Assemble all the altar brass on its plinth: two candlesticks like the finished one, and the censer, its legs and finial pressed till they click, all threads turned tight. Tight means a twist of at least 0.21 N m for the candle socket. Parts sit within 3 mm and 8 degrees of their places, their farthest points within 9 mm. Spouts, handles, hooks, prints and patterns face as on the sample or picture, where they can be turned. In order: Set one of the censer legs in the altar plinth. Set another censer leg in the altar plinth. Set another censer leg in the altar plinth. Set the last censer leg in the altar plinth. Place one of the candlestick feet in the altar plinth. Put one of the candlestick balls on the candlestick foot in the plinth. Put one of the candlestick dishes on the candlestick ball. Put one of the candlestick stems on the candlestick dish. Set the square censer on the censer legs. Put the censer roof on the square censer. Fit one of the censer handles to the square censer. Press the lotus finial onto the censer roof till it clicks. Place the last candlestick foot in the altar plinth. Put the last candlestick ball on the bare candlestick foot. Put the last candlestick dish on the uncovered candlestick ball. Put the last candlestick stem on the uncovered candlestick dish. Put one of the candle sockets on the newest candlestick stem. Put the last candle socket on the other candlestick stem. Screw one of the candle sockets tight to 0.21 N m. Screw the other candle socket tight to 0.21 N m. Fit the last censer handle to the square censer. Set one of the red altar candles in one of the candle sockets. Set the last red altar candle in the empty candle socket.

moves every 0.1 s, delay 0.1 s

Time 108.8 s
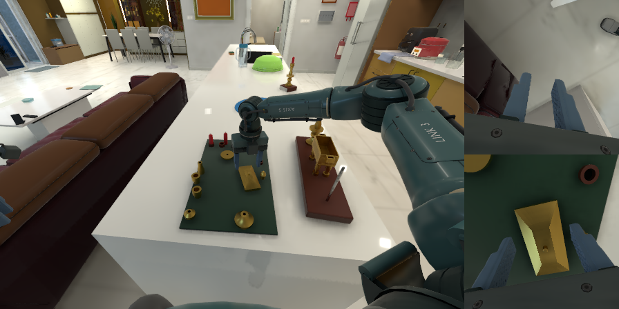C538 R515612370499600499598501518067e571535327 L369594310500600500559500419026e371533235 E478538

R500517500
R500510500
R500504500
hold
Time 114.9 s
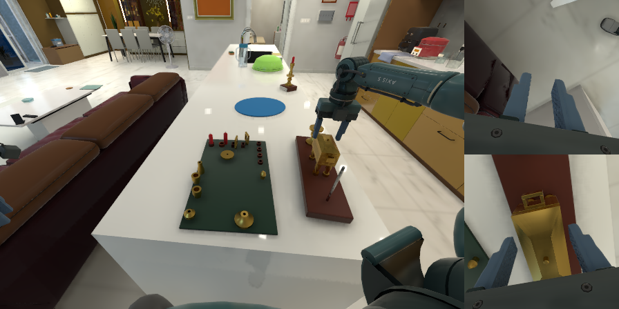C538 R581585380498600500598502481063e603529308 L369593310500600500559500419026e371533235 E478538

R477482510505501499500
R463493516508500498500
R454502520509500498460
R451507521510501498460
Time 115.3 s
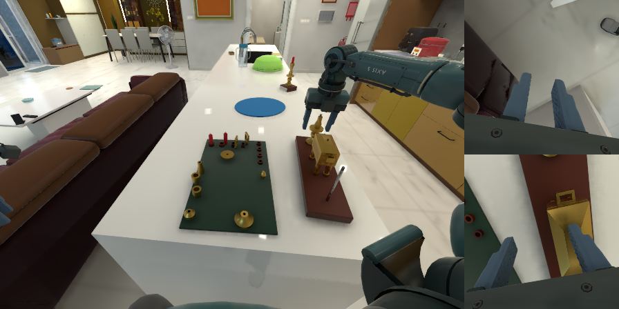C538 R567581386501600510598501480059e597526313 L369593310500600500559500419026e371533235 E478538

R451509521510501498461
R451509520511500498500e473495516
R451509521511500498500e469494516
R451509521510501498500e466498516
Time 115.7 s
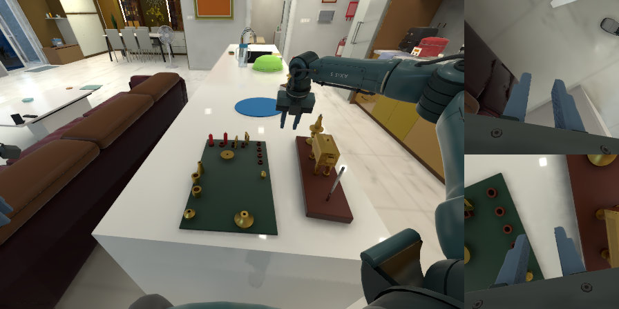C538 R547585395504597525598501479023e585525320 L369593310500600500559500419026e371533235 E478538

R452509521510501498500e463501516
R451509521511500498500
R451509521511500498500
R452510520510501498500
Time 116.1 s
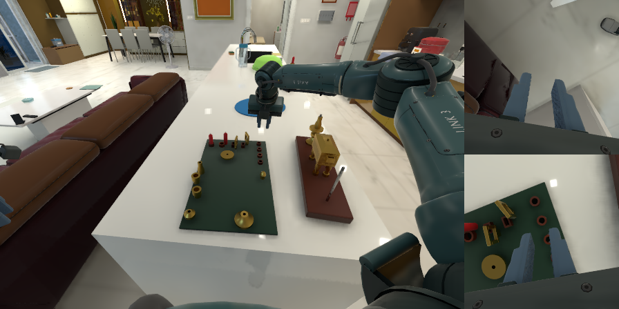C538 R526589404508592539598500478020e569526327 L369594310500600500559500419026e371533235 E478538

R454515519510501498500
R457522518509500498500
R466526514507500499500
R481525508505500499500
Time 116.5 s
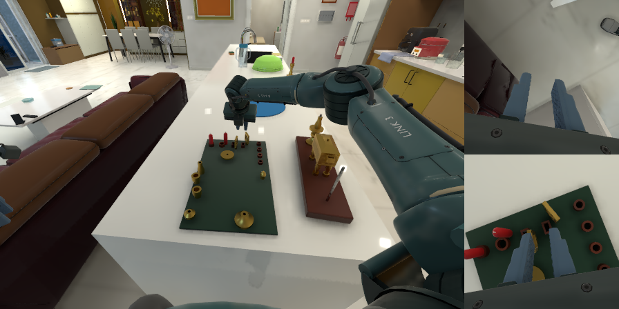C538 R508598412512586550597500477020e550533330 L370594310500600500559500419026e372533235 E478538

R493518504
R499508502
R500502500
hold
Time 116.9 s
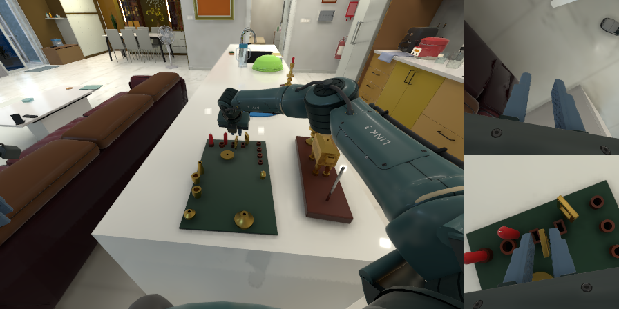C538 R507602413512585551597500477020e547536330 L369594310500600500559500419026e371533235 E478538

hold
R501500500
hold
R502500501
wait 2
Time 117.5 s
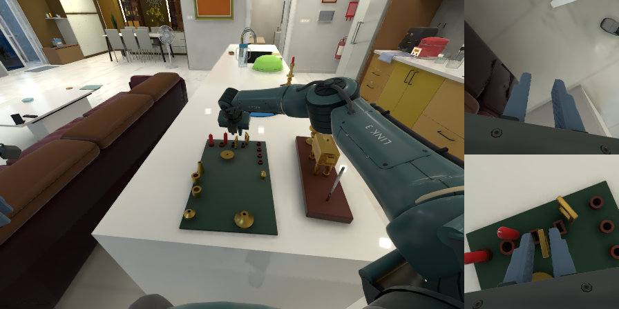C538 R508602413512585551597500477020e548536330 L369594310500600500559500419026e371533235 E478538

hold
R499510499
R498518499
R498520499
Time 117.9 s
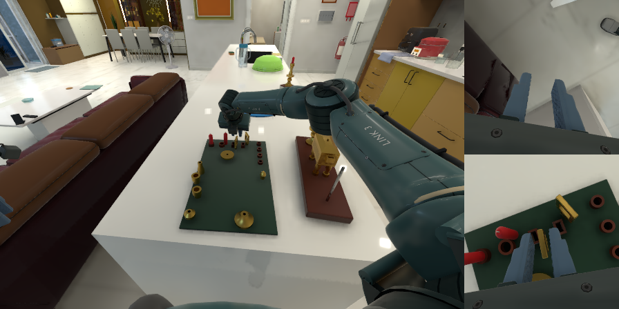C538 R507607413512585551597500477020e547538330 L369594310500600500559500419026e371533235 E478538

R499514500500500501500
R499508500
hold
hold
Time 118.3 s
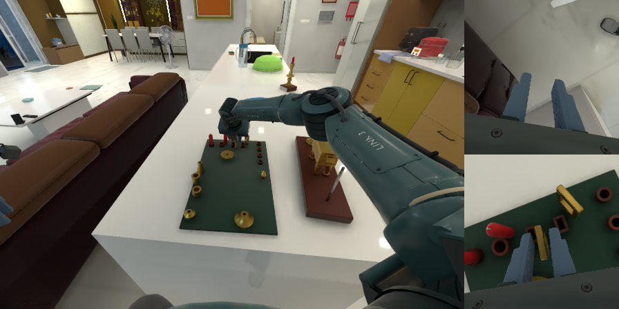C538 R507610413511585551597501477020e546540330 L369593310500600500559500419026e371533235 E478538

R500499500500500500480
hold
hold
hold
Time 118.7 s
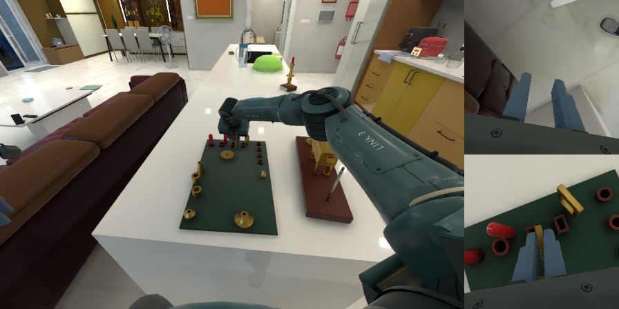C538 R507609413511585551597501477007e546540330 L369594310500600500559500419026e371533235 E478538

R500499500
R500492500
R501482500
R504468499500502500500
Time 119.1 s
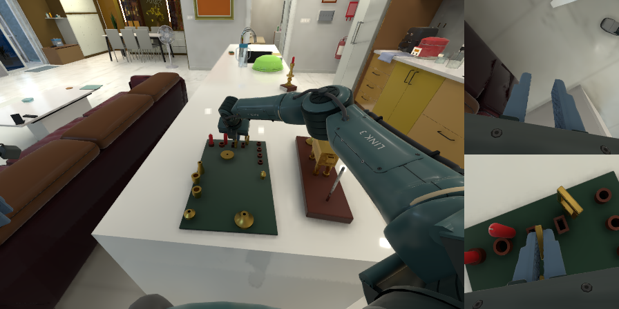C538 R507606413511585551597501477007e547538330 L369594310500600500559500419026e371533235 E478538

R509458498500506500500
R520458495500511500500
R528466493500515500500
R534477492500518500500
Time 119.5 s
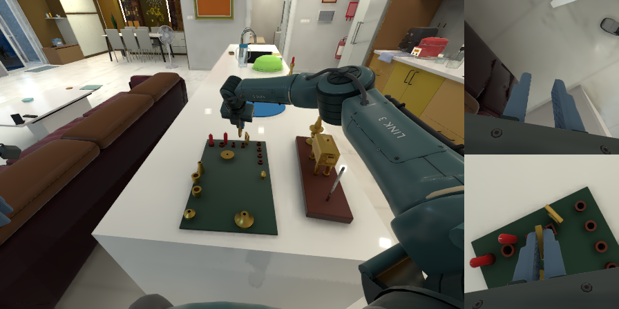C538 R514590411518585549593501464007e553529329 L369594310500600500559500419026e371533235 E478538

R535485492499519500500e511486498
R534490492499519499500
R533490491500519499500
R534490491500519500500
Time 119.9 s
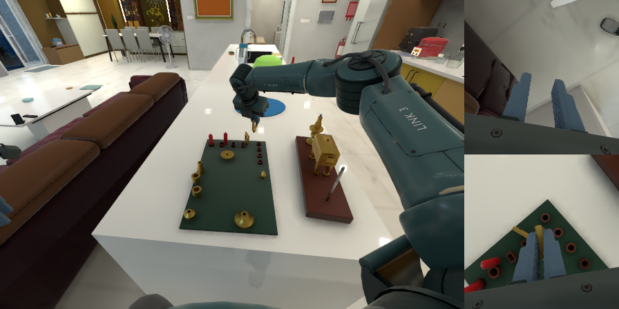C538 R529585407531585542580500440007e558524328 L369594310500600500559500419026e371533235 E478538

R535489491500519500500
R534489491500518500500
R533490491500518500500
R534489491500519500500
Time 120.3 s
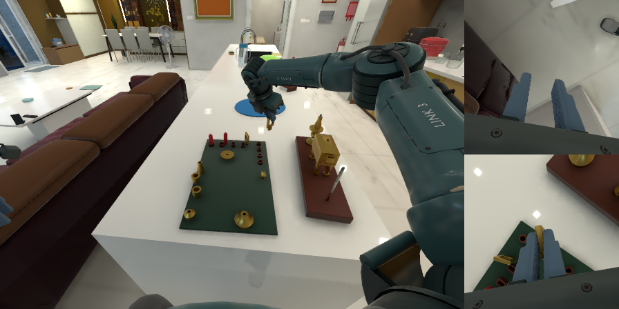C538 R543580403541586532561500421007e564522326 L369594310500600500559500419026e371533235 E478538

R534489490500519500500
R533490490500519500500
R533490490499519500500
R533489490499519499500
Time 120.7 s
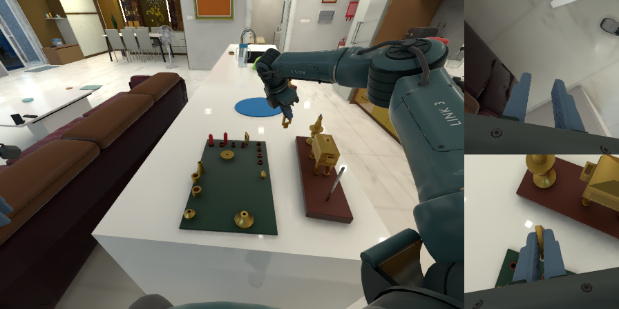C538 R557576399548586519536500407007e569520325 L369594310500600500559500419026e371533235 E478538

R533489491500519499500
R532490491500519500500
R532490490500518500500
R532490490500518500500
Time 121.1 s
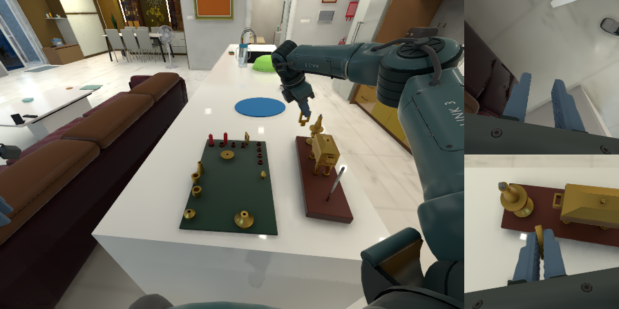C538 R571572394551586504510499400007e573520324 L369594310500600500559500419026e371533235 E478538

R532492490500518500500
R530500491500518500500
R526509492500515499500
R517516495500510499500
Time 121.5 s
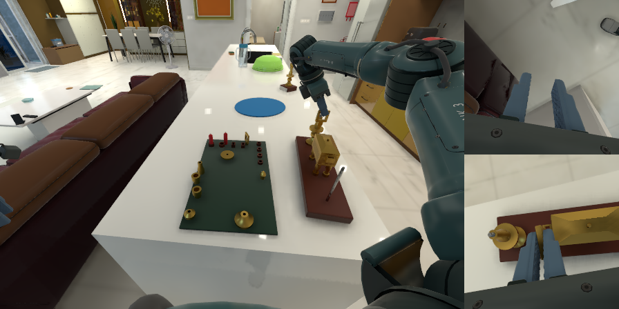C538 R583571391551586491484499401007e575522323 L369594310500600500559500419026e371533235 E478538

R509519497500505500500
R503513499500502500500
R500505500
hold
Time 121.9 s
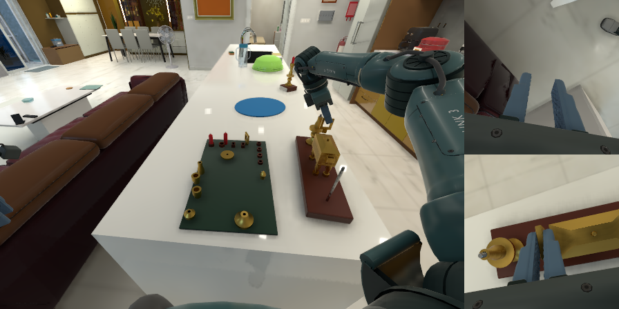C538 R586577390551585489479500402007e576524324 L369594310500600500559500419026e371533235 E478538

hold
hold
hold
R499499500
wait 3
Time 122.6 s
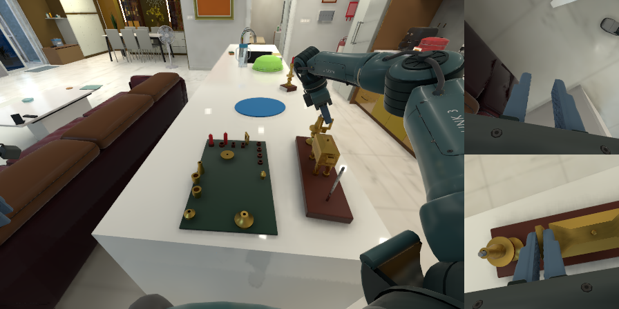C538 R585577390551585489480499402007e576524324 L369594310500600500559500419026e371533235 E478538

R500501500
R500503499
R500504499500499500500
R500505500
R500505500
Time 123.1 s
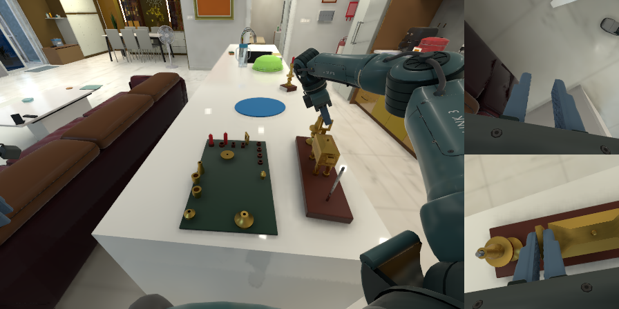C538 R585578390551585489481499402007e577525324 L369594310500600500559500419026e371533235 E478538

R500505500
R500504500
R500505500
R500504500
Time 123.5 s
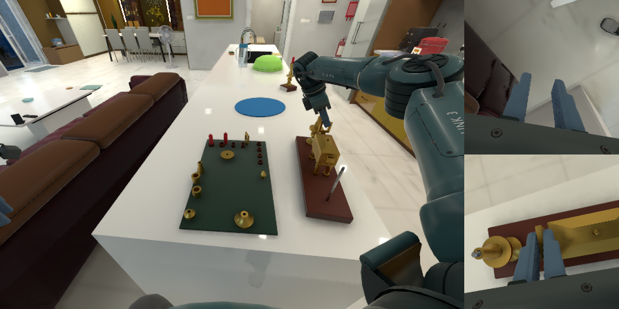C538 R585580390551585489481500402007e577526324 L369594310500600500559500419026e371533235 E478538

R500504500
R500504500
R500505500
R500504500
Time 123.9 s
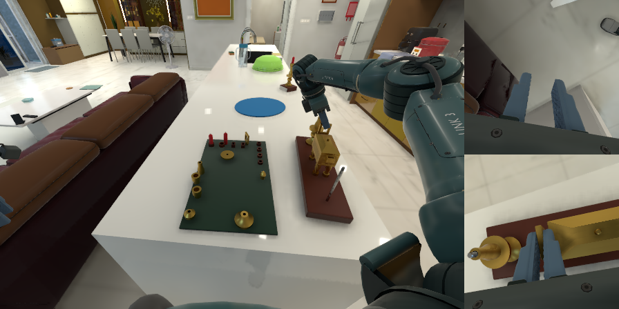C538 R585582390551585489480500402007e577526324 L369594310500600500559500419026e371533235 E478538

hold
hold
R500501500500500500510
R500501500500500500509
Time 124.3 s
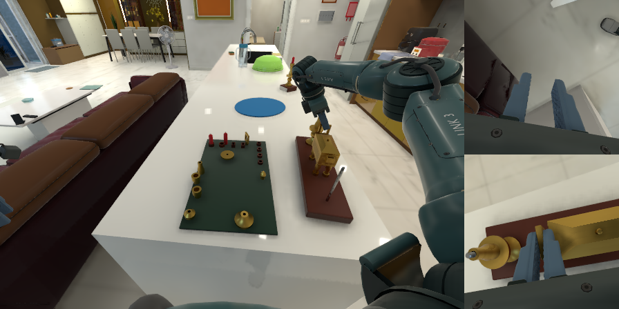C538 R585583390551585490480500402011e577527324 L369594310500600500559500419026e371534235 E478538

hold
hold
R498496500
R494489501
R487485501500499501500
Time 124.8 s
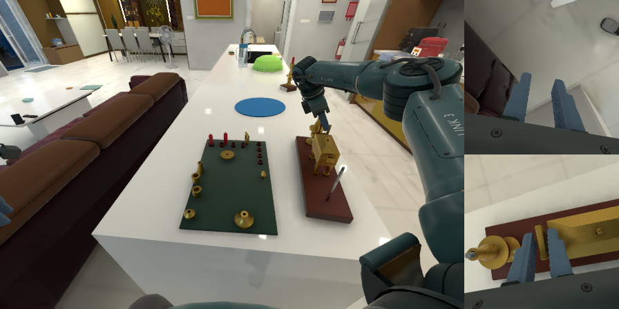C538 R585582390551585489480500402016e576526324 L369594310500600500559500419026e371533235 E478538

R479486499500496503500
R474495495501492505500e505488496
R472507490501489507500
R470517487500486509500
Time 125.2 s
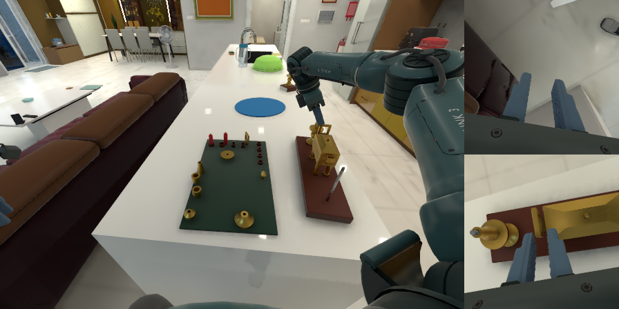C538 R576578389547588494488500401016e578522322 L369594310500600500559500419026e371533235 E478538

R469521486500485510500
R469521486499485510500
R469521485499485510500
R469522485498485510519
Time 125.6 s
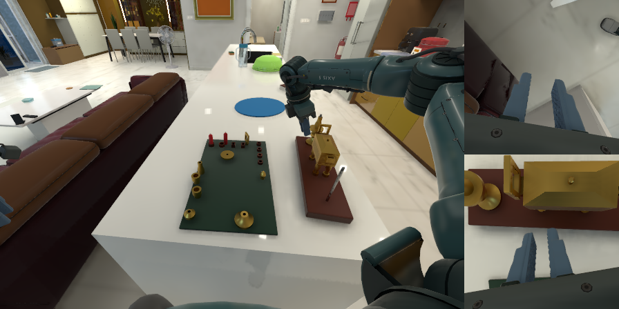C538 R563586383535594503510499401016e585524320 L369594310500600500559500419026e371533235 E478538

R470522485498486510500
R469521485497485510500
R469521484497485510500
R470521484496485509500
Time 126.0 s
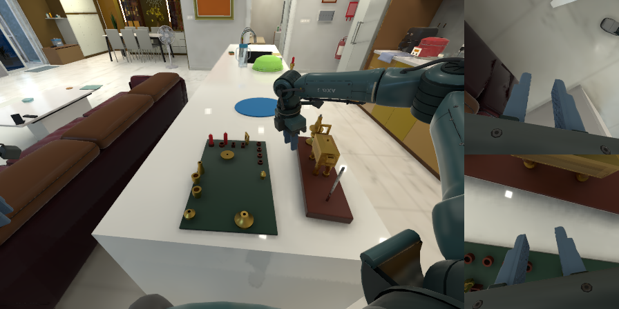C538 R549595376520598506532500405035e588527319 L369594310500600500559500419026e371533235 E478538

R470521484496485509500
R469521484495485509500e496506503
R470520484495485509500
R473518485495487507500
